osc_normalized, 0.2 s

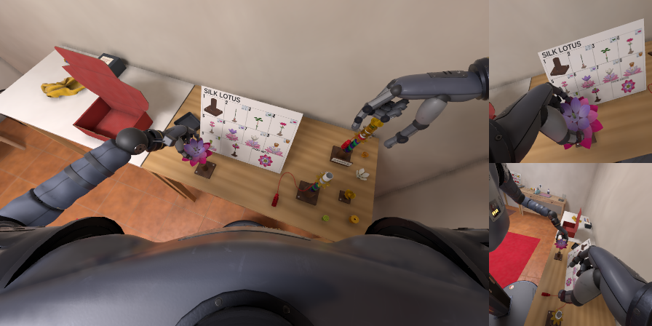R 309 -255 508, -28 29 -91, 55 83 9, 35, tips 15 12 125, 15 81 126, 6 44 74, -10 40 66, -22 39 59. L 438 190 215, -9 -36 -93, -97 24 0, 46, tips 15 -5 124, 15 -88 125, 6 -44 74, -10 -40 66, -21 -39 59. Base. Head 0 66. Camera 110 0 806, 41 0 -91, 0 -100 0

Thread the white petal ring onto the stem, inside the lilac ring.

[0.000, 0.000, 0.000, 0.000, 0.000, 0.000, 0.27, 0.000, 0.000, 0.000, 0.000, 0.000, 0.000, 0.000, 0.000, 0.000, 0.000, 0.000, 0.000, 0.000, 0.000, 0.000, 0.000, 0.009, 0.081, 0.000, 0.000, 0.000, 0.04, 0.000, 0.000, 0.000, 0.000, 0.000, 0.000, 0.000, 0.000, 0.000, 0.000, 0.000, 0.000, 0.000, 0.000, 0.000, 0.000, 0.000, 0.000, 0.000, 0.000]
